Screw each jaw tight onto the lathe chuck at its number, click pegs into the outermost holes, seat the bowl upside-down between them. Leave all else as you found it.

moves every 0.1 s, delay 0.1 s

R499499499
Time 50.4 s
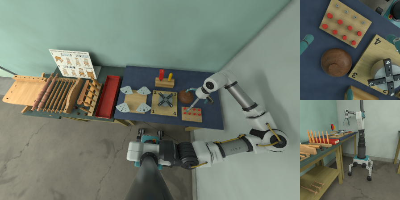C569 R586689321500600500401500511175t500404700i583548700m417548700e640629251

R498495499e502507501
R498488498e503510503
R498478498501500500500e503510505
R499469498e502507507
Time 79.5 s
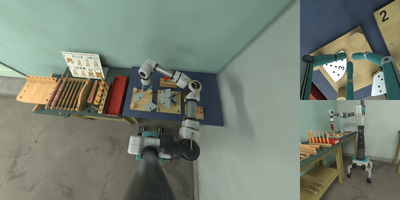C569 R492724365500600500542500409012t500485699i510505699m490506699e574656331

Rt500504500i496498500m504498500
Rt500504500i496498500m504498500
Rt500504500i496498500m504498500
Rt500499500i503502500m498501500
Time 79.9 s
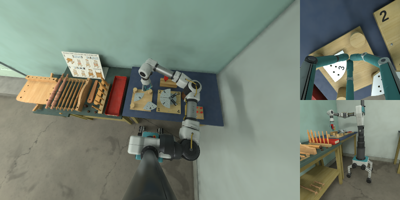C569 R492724365500600500542500409002t500491699i505503699m494503699e574656331

R498499499t500493501i508505500m492505500
R497500498500499500500t500487501i513507500m488507500
R494500497t500484500i515508500m485509500
R492501496500497500500t500484500i515509500m485509500
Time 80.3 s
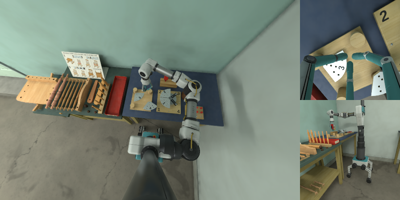C569 R492724365500600500543500410017t500484700i513507700m487507700e573656331

R489502495500496500500t500484500i515509500m485509500
R486503493500495500500t500484500i515509500m485509500
R482504492500494500500t500483500i515509500m485508500
R478505490500493499500t500483500i515509500m485509500
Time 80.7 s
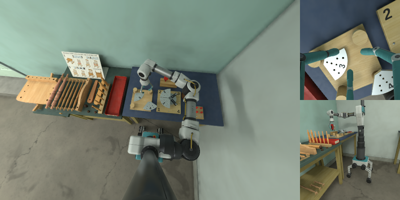C569 R489724364500600500546500411061t500463700i532518700m468519700e572657331

R475506489501491499500t500483500i515509500m485509500
R472507488501490500500t500485500i514508500m486508500
R472507488501490500500
R473507489500491500500
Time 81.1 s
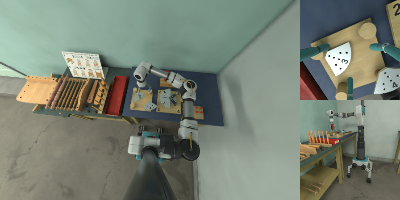C569 R482726361500600500553500415106t500440700i551530700m449530700e566658333

R476507490500492500500
R479507491500493500500
R483507492500494500500
R486506493500495500500
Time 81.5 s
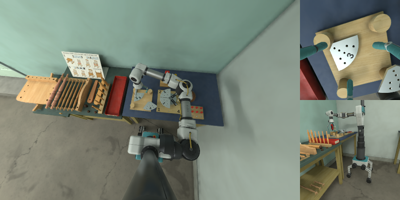C569 R475729358500600500561500421115t500436700i555532700m445532700e560659333

R489505495
R493504497500498500500
hold
hold
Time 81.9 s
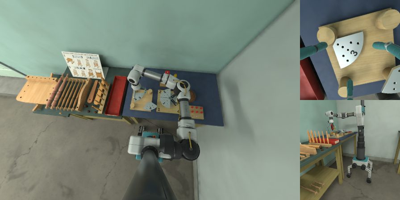C569 R471731357500600500565500424115t500436700i555532700m445532700e557660333

hold
hold
hold
R498499499
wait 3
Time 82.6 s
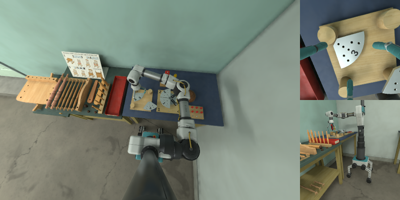C569 R471731357500600500565500424115t500436700i555532700m445532700e556660333

hold
R499507499
R499515498
R499527498
R499533499
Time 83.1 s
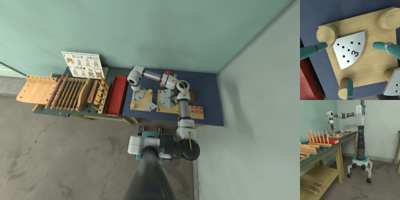C569 R471734356500600500565500424115t500436700i555532700m445532700e556661333

R499535499
R500539498t500498500
R500542499
R500542500t500497502
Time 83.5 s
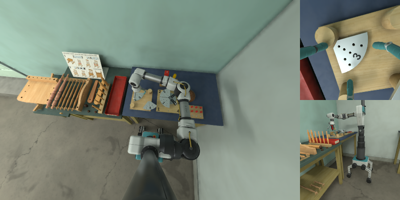C568 R468738359495600506564508424114t500438697i555532700m445532700e557664336

R500541500
Rt500496505
R499538501
R496503505499500499500t500500506i497498500m503498500
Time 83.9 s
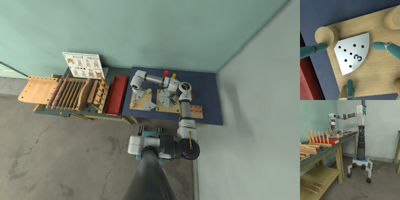C568 R466740361490599511563515424114t500437697i555532700m445532700e558666337

Rt500501505
Rt500502504
hold
hold
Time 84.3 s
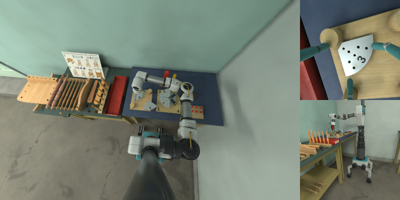C569 R467739359487598515562519424107t500441702i553530700m447530700e563665333

R500505499t500497500
R501505499t500497499
R501504499t500497499
R501502499t500498499
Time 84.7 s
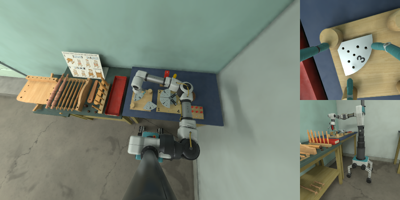C569 R468739359489599512563517424108t500440701i553530700m447530700e563665333

R501501499
R501500499
R501499499
R501498499498500498500
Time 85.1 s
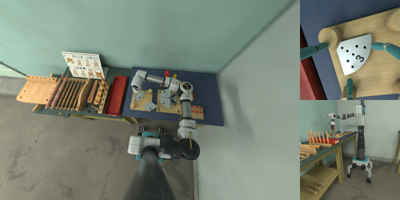C569 R469739358490599511563515424110t500438700i553530700m447530700e563665333

R500493499496500496500t500501500
R501488498494500495500t500502499
R503483495493500493500
R507484490492499493500
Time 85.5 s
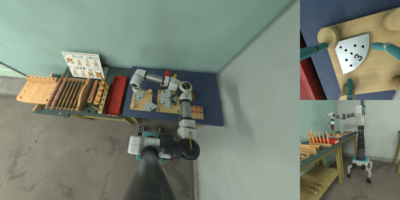C569 R470737357494600507564509424109t500439699i553530700m447530700e561663333

R512490484493499493500
R516499481494499495500
R516510481
R514519484498500498500
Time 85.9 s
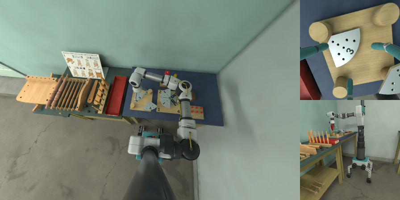C569 R474734352500600500565500424109t500439699i553530700m447530700e560661333

R509526489
R504528493
R500526496
R500521498
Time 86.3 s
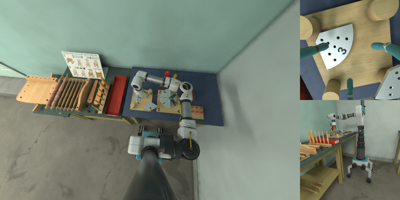C569 R477742349501600498565498424109t500439699i553530700m447530700e563665332

R499515499
R499510499
hold
R499503499
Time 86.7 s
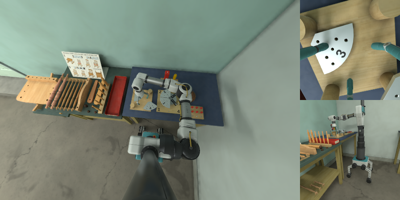C569 R477746349501600498565498424108t500440699i553530700m447530700e563668332

hold
Rt500500501
hold
Rt500499501
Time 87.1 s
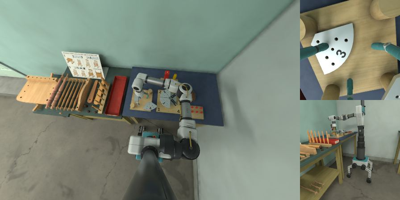C569 R477747349501600499565499424108t500440699i553530700m447530700e563668332

R501502498
R503502495
R506502491
R510502487
R513501484
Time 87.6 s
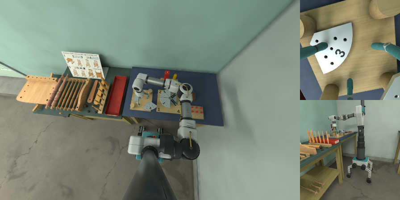C569 R478747348500600500565499424111t500436700i553530700m447530700e565668332

R515501482t500505501
R514501482
R512501484t500506501
R509498488t500506500
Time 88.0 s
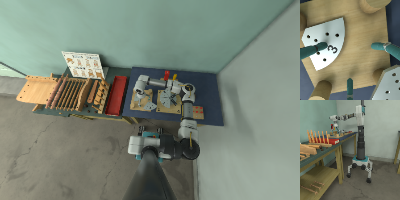C569 R482747344500600500565500424111t500436700i553530700m447530700e569668331

R505494493
R498491501t500504500
R490488511t500500499
R483491517t500498500
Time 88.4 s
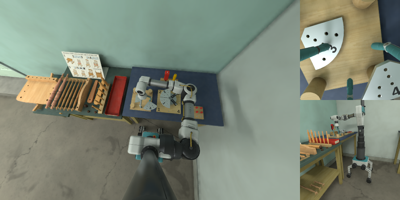C569 R484746341501600499565498424107t500442700i553530700m447530700e571668331

R480495520t500497500
R483499517
hold
hold
